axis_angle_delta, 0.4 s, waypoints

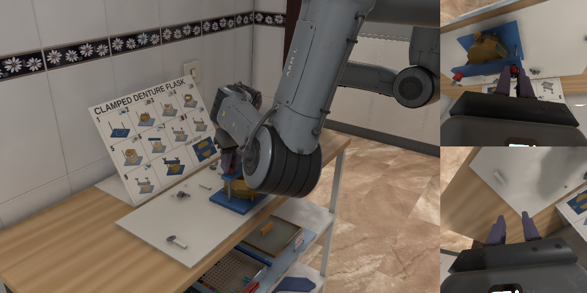R 415 -300 143, 24 0 -97, 47 87 12, 36. L 373 73 138, 28 -13 -95, 41 91 0, 18. Base. Camera -168 791 633, 56 -70 -44, -78 -62 -1

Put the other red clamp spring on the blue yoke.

right position: 0.0 0.0 0.0
left position: 0.0 0.0 -0.8; gripper: 0.0
base: 0.0 0.0 0.0
